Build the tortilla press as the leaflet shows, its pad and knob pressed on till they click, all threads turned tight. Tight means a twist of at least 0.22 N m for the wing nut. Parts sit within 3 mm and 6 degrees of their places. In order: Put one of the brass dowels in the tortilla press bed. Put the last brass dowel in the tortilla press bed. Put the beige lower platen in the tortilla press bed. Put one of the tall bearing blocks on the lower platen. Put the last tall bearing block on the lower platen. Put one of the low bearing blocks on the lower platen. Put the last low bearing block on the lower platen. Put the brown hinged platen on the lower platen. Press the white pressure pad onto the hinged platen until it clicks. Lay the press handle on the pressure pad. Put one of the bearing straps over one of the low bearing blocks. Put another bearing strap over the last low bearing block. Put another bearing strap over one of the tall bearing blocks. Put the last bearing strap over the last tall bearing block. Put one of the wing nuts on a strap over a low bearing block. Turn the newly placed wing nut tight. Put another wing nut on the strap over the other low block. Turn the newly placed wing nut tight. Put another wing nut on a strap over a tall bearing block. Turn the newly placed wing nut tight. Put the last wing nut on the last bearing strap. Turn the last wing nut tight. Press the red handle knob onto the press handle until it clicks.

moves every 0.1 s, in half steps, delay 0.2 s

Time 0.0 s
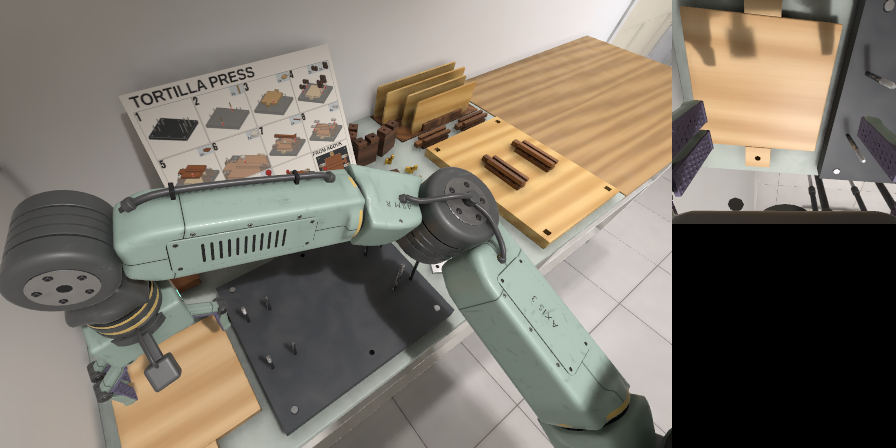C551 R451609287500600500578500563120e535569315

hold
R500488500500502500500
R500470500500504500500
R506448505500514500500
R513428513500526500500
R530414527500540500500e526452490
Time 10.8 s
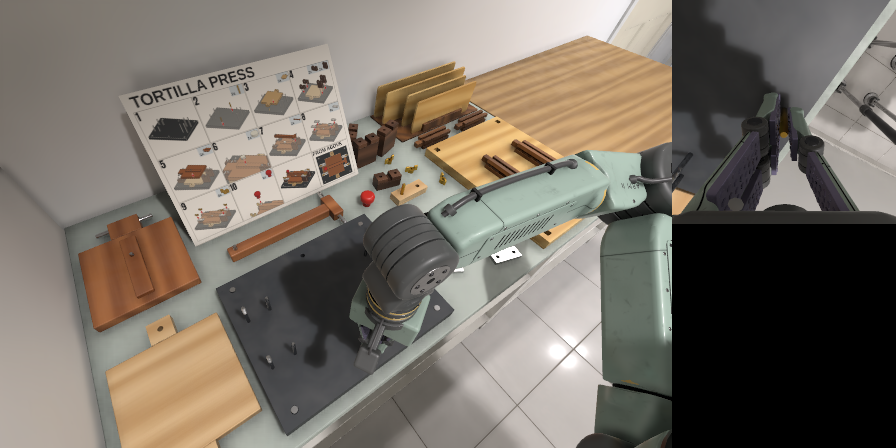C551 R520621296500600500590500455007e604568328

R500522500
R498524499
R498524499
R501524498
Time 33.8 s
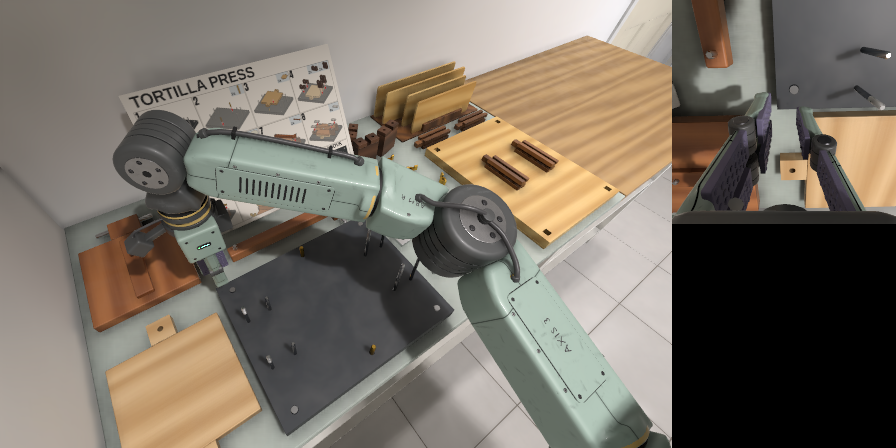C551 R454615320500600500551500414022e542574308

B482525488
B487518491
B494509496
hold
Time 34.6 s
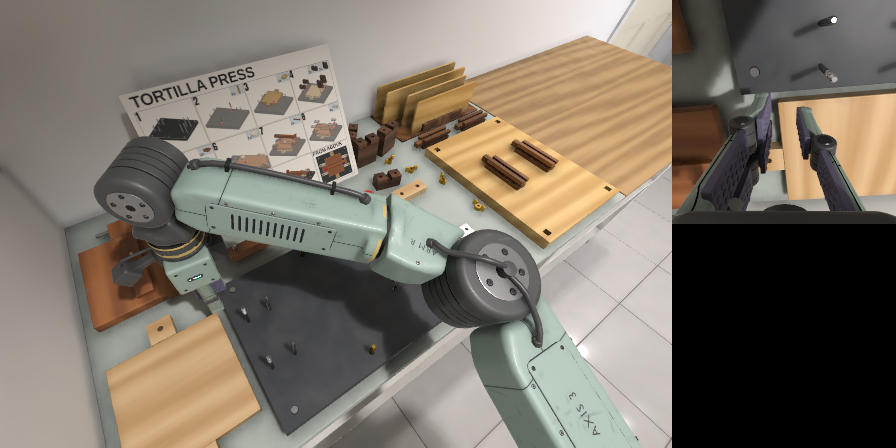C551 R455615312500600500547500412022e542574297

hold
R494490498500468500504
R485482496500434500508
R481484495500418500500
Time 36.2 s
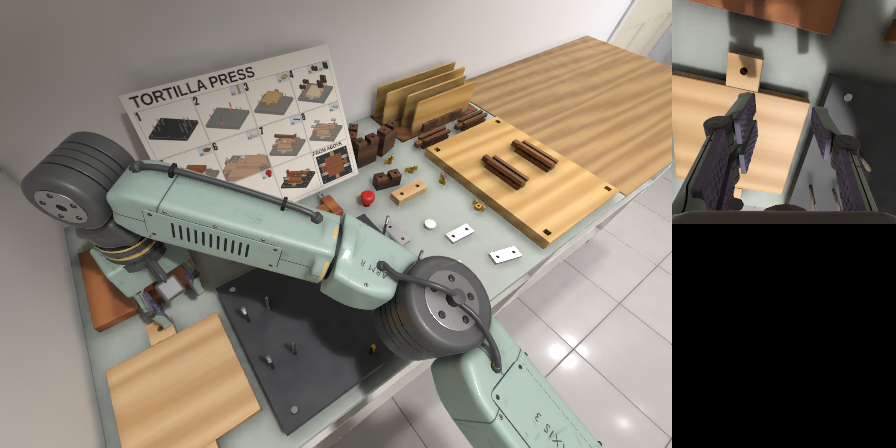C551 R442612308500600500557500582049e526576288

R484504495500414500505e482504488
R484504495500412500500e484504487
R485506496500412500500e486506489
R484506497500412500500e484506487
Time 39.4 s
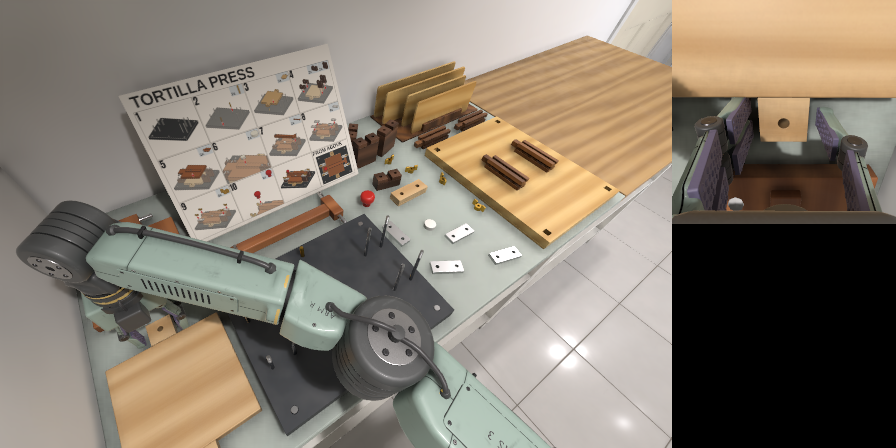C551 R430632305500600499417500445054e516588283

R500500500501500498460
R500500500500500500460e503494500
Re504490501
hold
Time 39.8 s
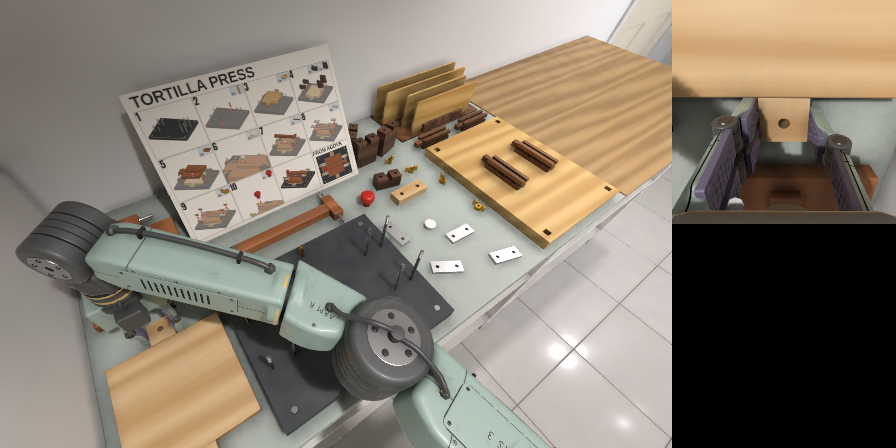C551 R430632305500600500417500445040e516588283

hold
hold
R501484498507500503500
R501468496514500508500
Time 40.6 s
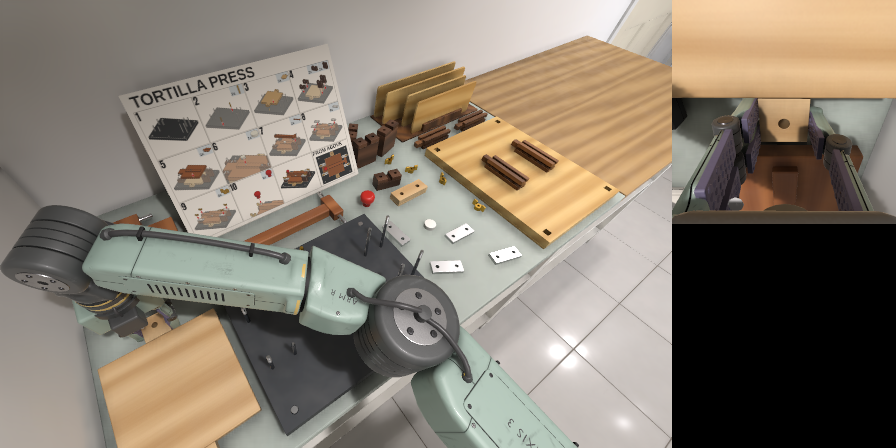C551 R431622304490598514416500445040e525582289

R517428473527500517500
R519428469529500518500e545452508
R523432465529500518500e546448504
R524436463527498517500e537466505
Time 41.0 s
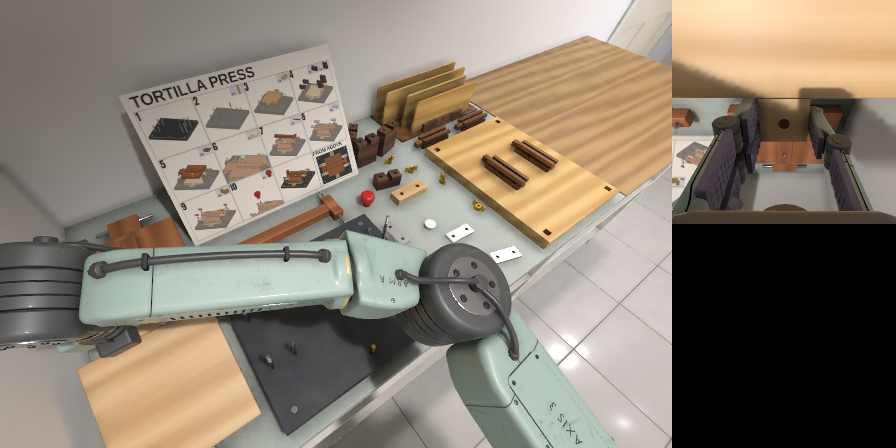C551 R434606298476590537416500445040e536572293

R527442460527500517500e526486506
R530442457527500517500e522484502
R530446453529500518500e514490501
R532450451529500518500e510490500
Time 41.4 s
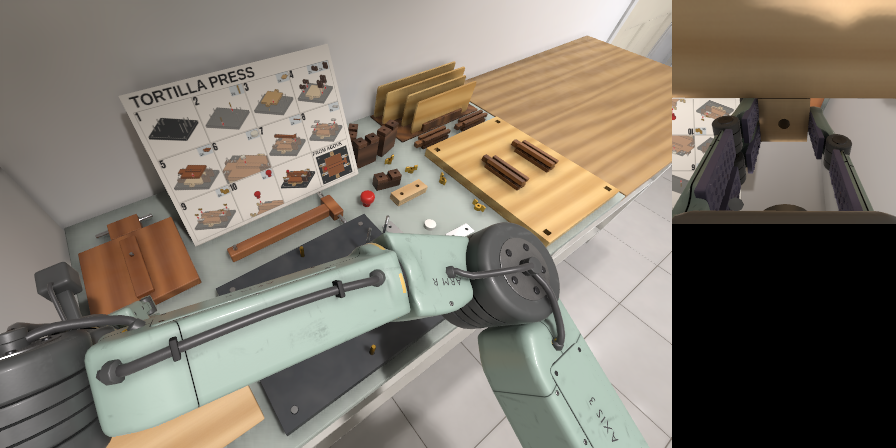C551 R441591288462572558417500445040e543566294

R533454447529500518500
R534454448529502518500
R528436459520502513500
R521416474512500507500
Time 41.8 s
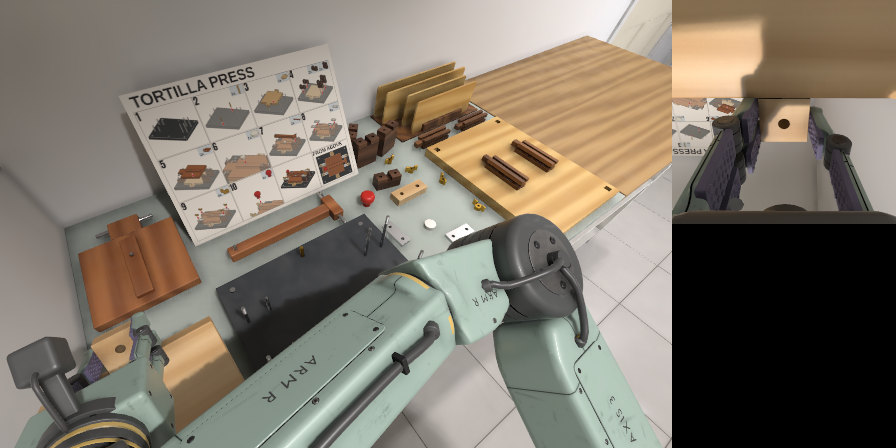C551 R448582278453553571417500445040e545561292

R530414498505500504500e513490500
R545430524502500501500e532508518
R569462545500498500500
R587488555
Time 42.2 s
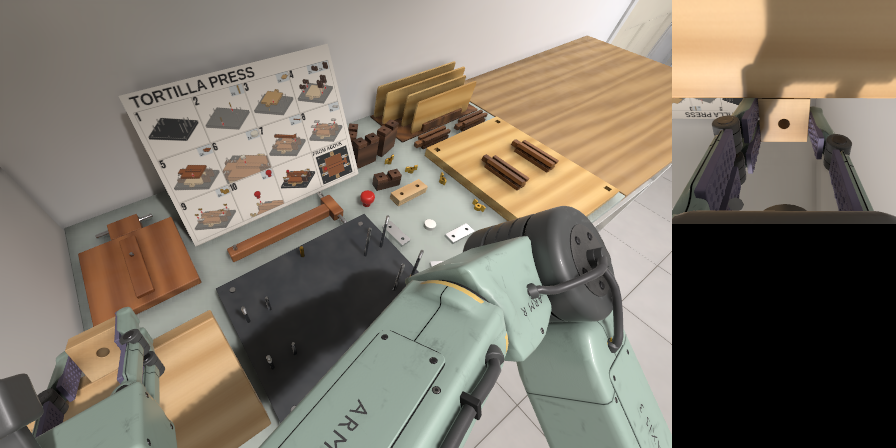C551 R455566277451547573417500444040e549558292

R597498558500498500500e612520536
R593500557e614522528
R596498557500498500500e609536524
R593500557e602548520
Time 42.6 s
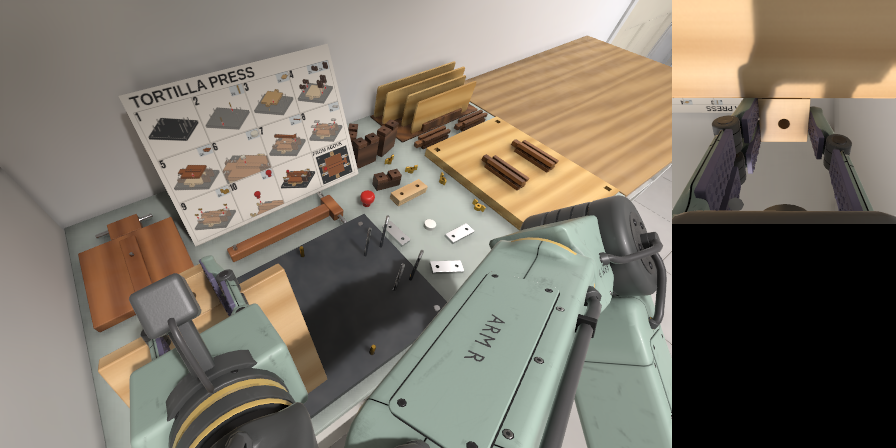C551 R475564289449546573418500443040e572563300

R594500558498500499500e606548511
R591500556498498499500e622532493
R587498552e615530485
R576498546e587538488
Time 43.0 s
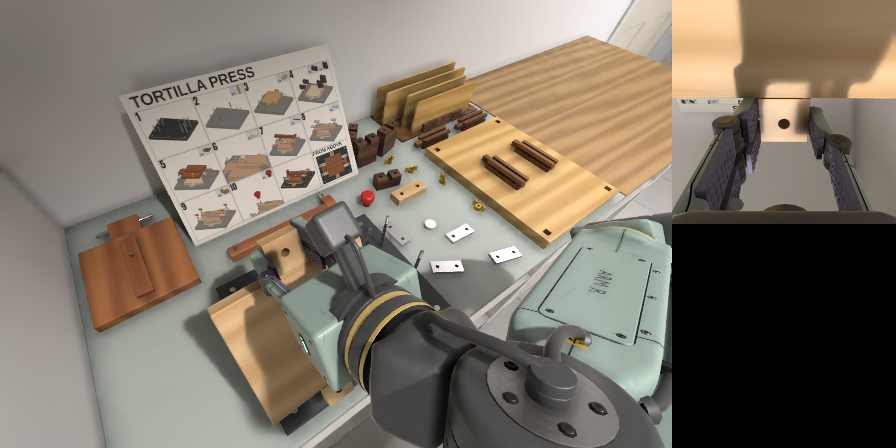C551 R495564302448547572419500441040e597572302

R562506537498500499500
R547512528
R529516515
R511518506
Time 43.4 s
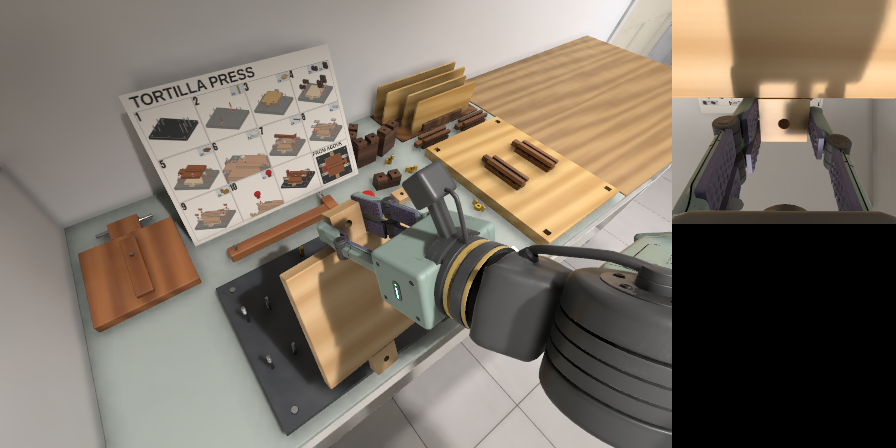C551 R509566310447547571420500441040e612582300

R502514501
hold
hold
hold
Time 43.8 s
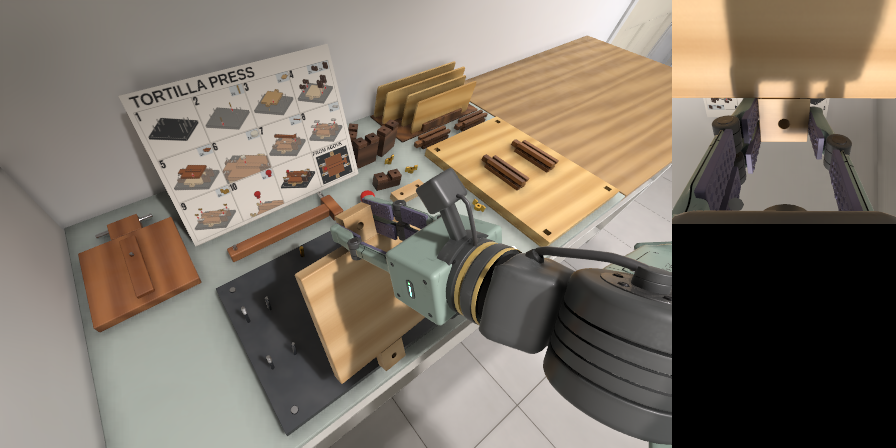C551 R510569311448547571419500441040e614584300

R491504511495498496500
R484512523492498494500
R475522534486500492500
R470528540482500488500
R468532543478500482500
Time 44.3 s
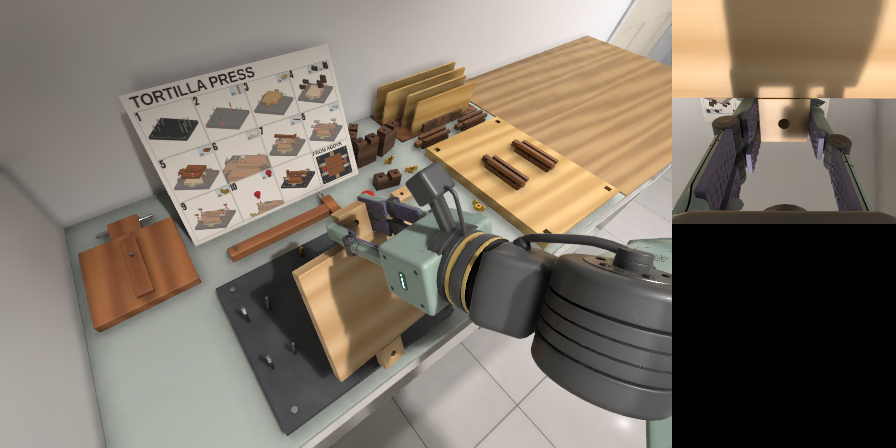C551 R507571316449553568420500440040e611585301

R469536545477500481500
R470538540474500481500
R471540539474500481500
R473544537472500480500
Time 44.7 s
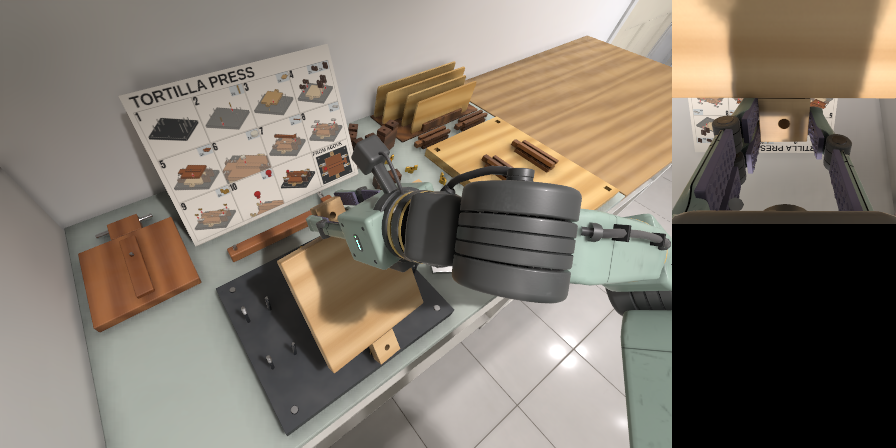C551 R500578324456568559420500440040e602583304

R475546534474500481500e455492508
R478550531474502481500
R477552528474502481500e458492505
R479556526475500480500e462482500
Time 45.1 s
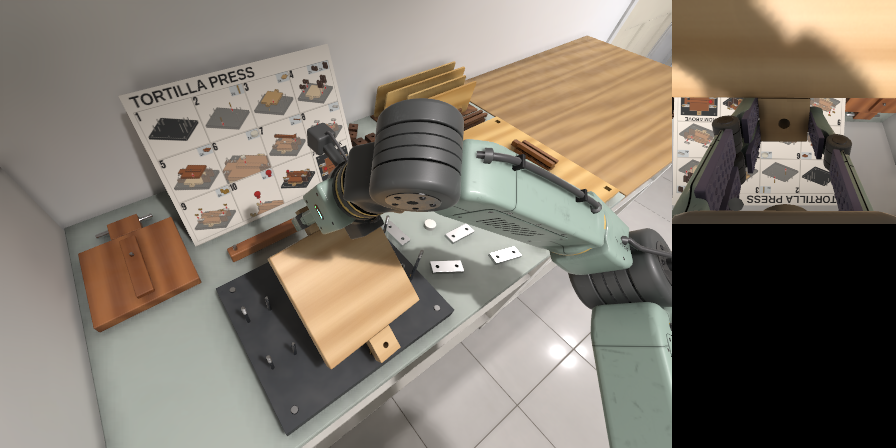C551 R495589332468585542420500440040e591582306

R483556525477500481500e460492501
R485558522475500483500e452508505
R485562519475500483500e452506502
R489558514480502484500e457496499
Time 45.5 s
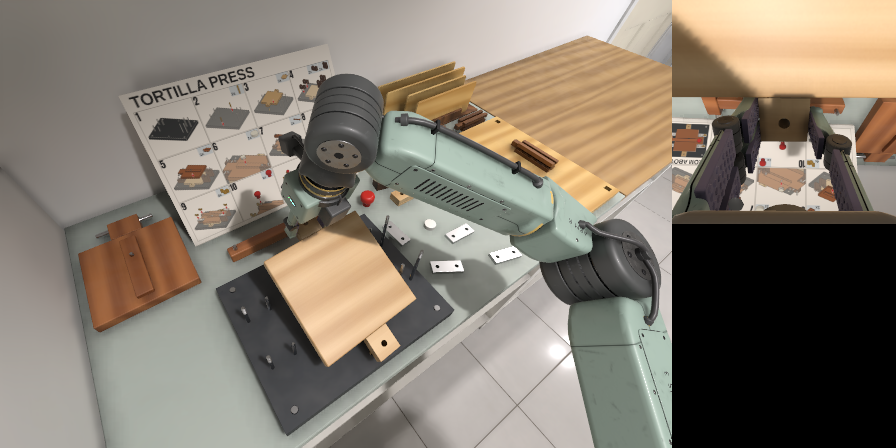C551 R490601338482596523420500440040e580581307

R494552511483502486500e464502500
R497540507488502490500e470510502
R496530505491502492500e480508499
R496516502497500497500e493504499
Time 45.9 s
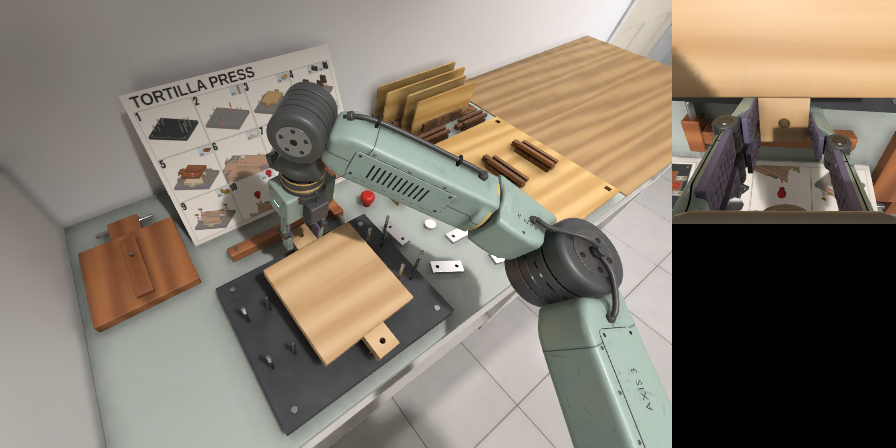C551 R488614341495600506420500440040e571582307

hold
hold
hold
hold
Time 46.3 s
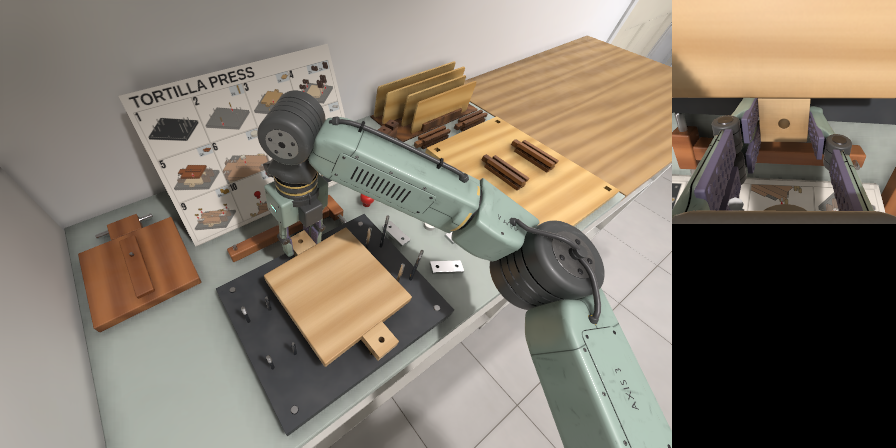C551 R488617341498600503420500440040e569582307

hold
R500498503
R499498504
hold
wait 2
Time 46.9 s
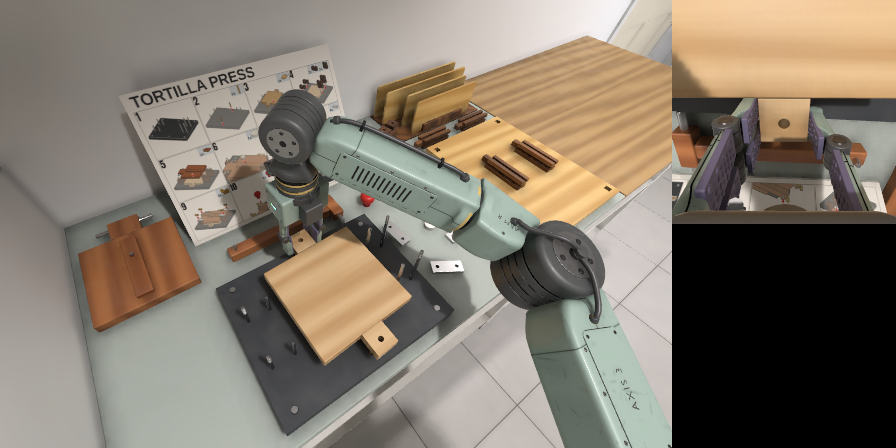C551 R488616341498600503420500440040e569582307

R500504500500500500500
R500506500498500499500e496490499
R500508500497500497500e494488498
R500506500498500499500e496490499
R500508500498500499500e496492499
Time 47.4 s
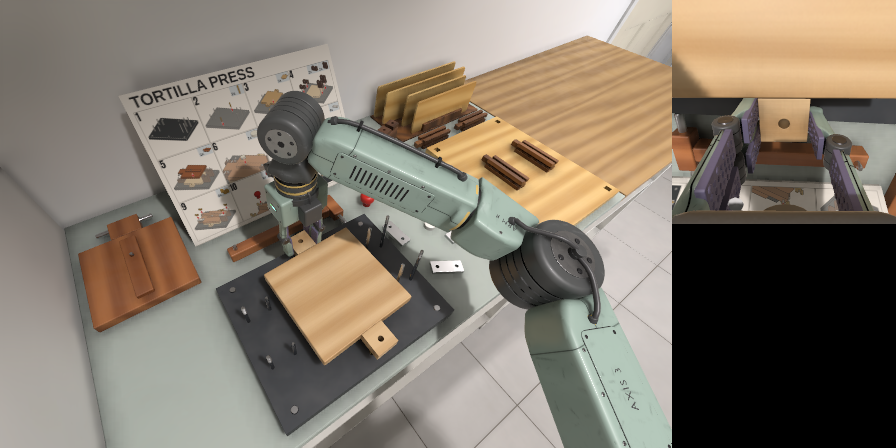C551 R488618342499600501420500440040e568581306

R500506500498500499500e496496499
R498502499500502500500
R500500500502506501500
R500500500502506501500
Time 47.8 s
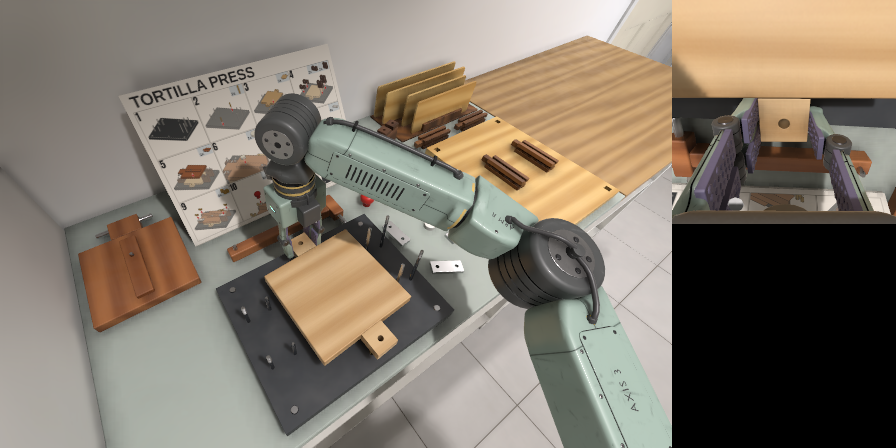C551 R488619342501600499420500441040e567580306

R500500500502506501500
R500498500502506501500
hold
R500498500500502500500
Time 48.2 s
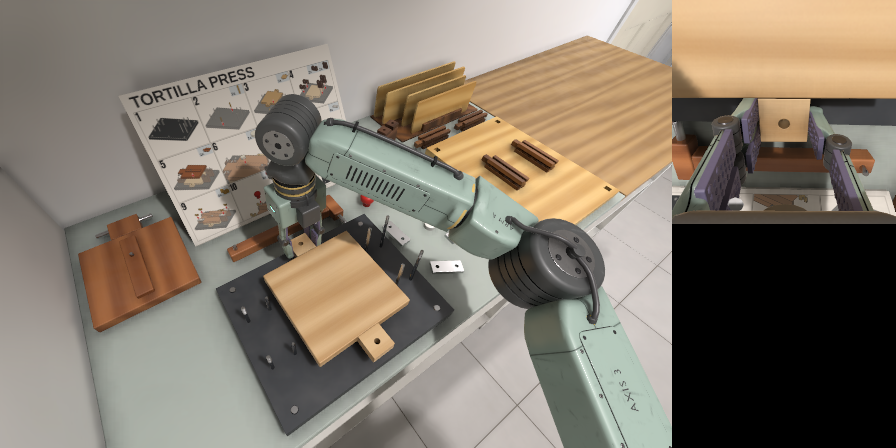C551 R488619342500600500417500444040e568580306

R500498500497502497500
hold
R498496499498500499500
hold
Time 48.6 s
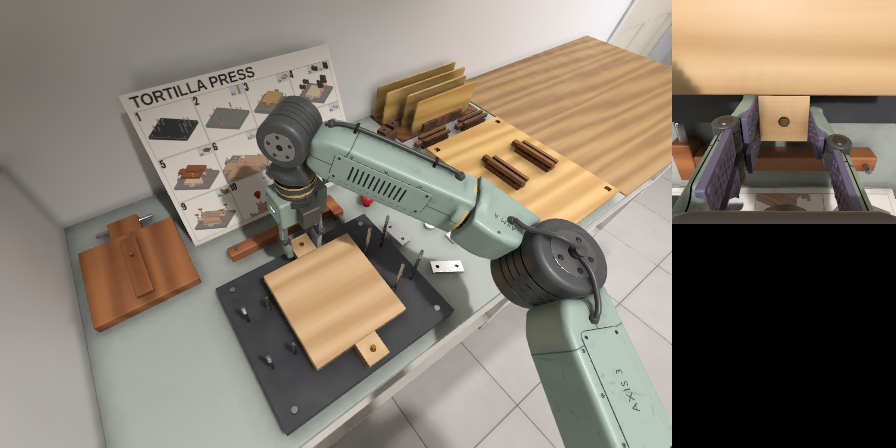C551 R488620342500600500417500445040e568580306

hold
R500498500
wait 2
R500502500
R500508500500500500500
R500514500
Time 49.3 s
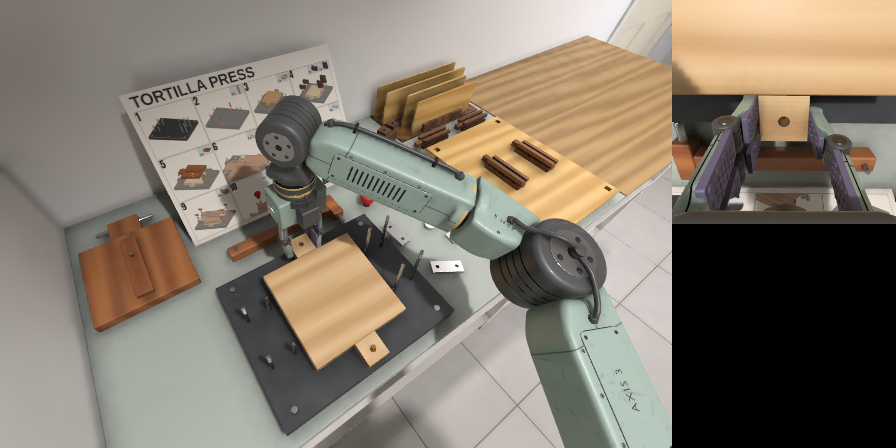C551 R488620342500600500417500445040e568581306

R500516500502500501500
R500516500503500503500
R500514500
R500514500503500503500
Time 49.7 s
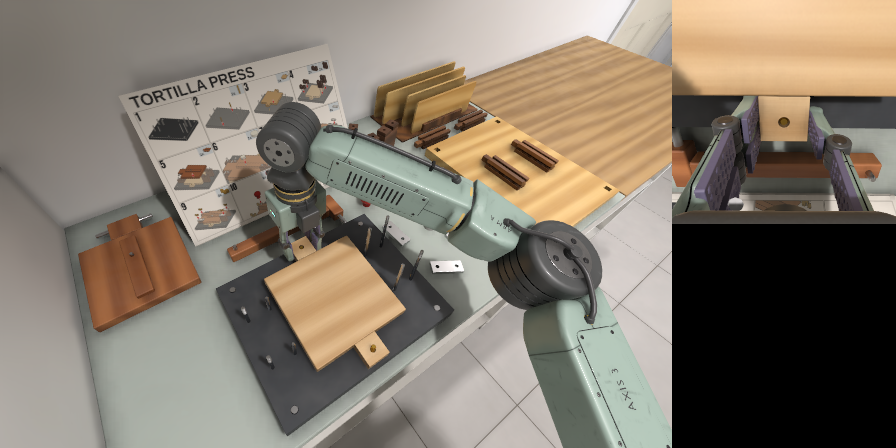C551 R488623342500600500417500445040e568582307

R500510500
R500508500
hold
R500502500
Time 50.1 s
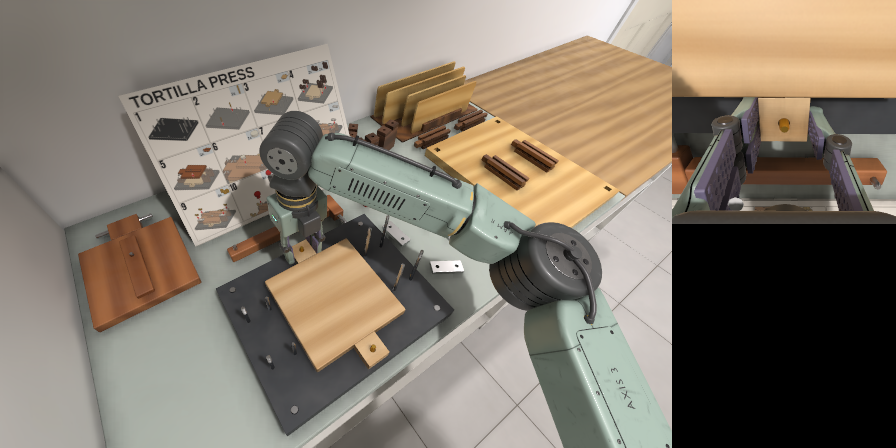C551 R488625342500600501417500445040e569584307

hold
hold
R500502500502500501512
hold
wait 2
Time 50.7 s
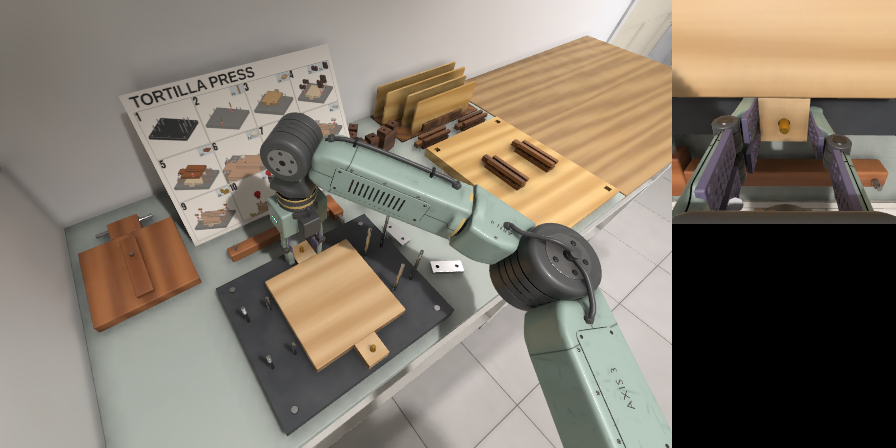C551 R488626342500600501417500445044e570584307

hold
hold
hold
hold
hold
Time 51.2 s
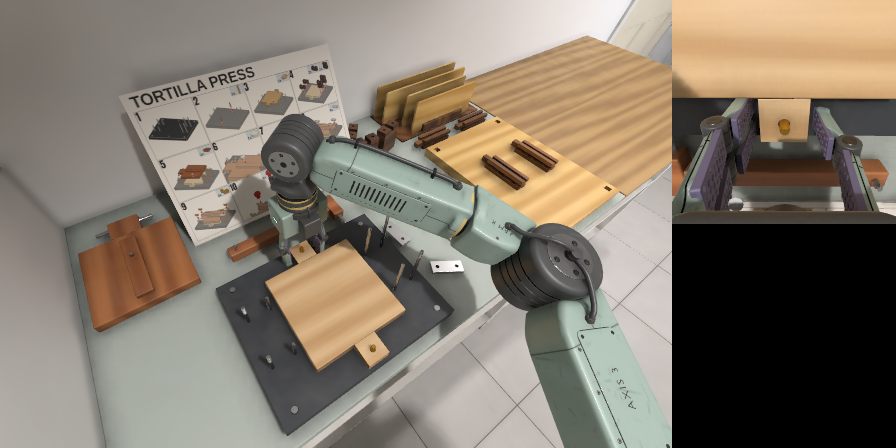C551 R488626342499600501417500445052e570584307

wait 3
R501484498
R501464498
R503442497e491468492
R508430496498500499500e492458488
R518424491e502458488
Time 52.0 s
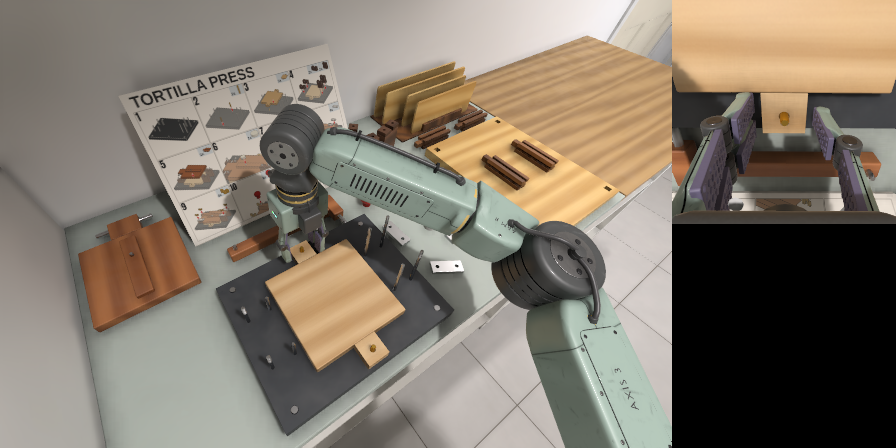C551 R488617341499600501417500445052e569580306

R528428484498500499500e513462490
R538452479
R540476479
R530498485498500499500
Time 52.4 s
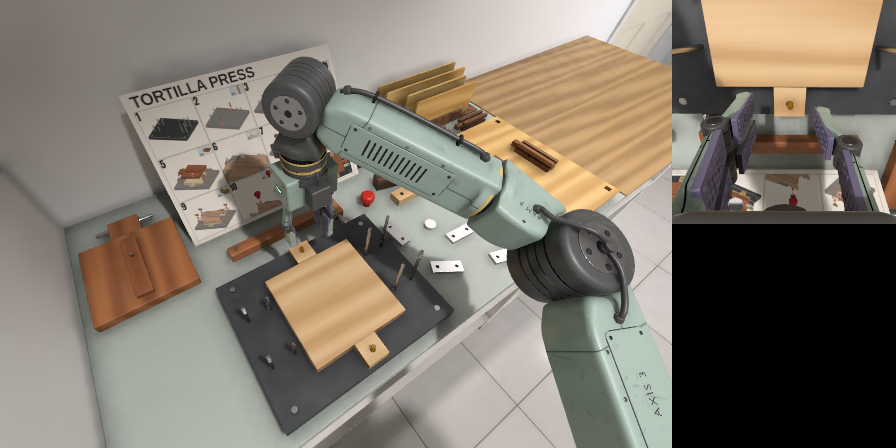C551 R494604338500600501417500445052e572573304

R516512493
R505512497
hold
R500500500
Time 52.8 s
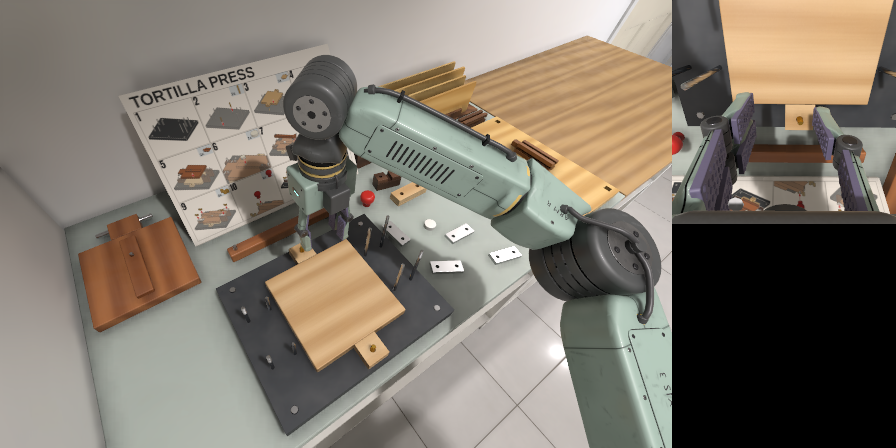C551 R498605336500600500417500445052e578574305

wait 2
B502497500
B506492500
B510487500
B513483500
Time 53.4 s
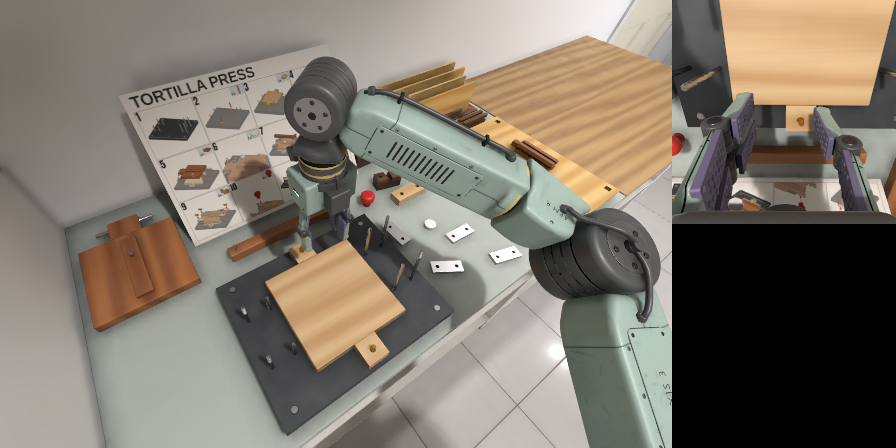C551 R499605338500600500417500445052e578574306

B516478500
B520474500
B523470500
B525466501
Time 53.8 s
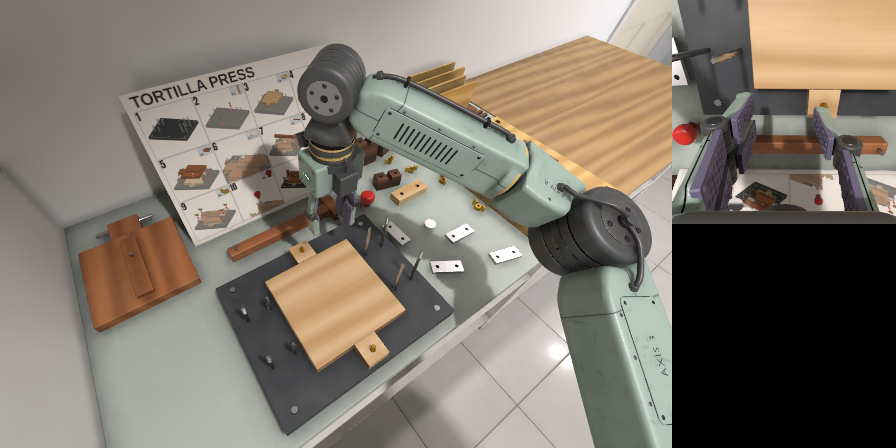C551 R503605348500600500417500445052e582574317

B527463501
B529461500
B531459500
B532458500
